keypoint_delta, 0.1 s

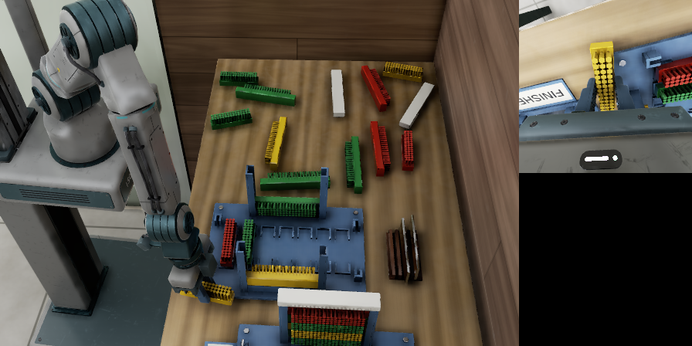R -153 1072 628, 19 98 -5, 25 0 97, 26. Base. Camera 1928, -3 75 66, 100 4 0

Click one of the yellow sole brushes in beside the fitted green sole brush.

R482481546508500517494499497
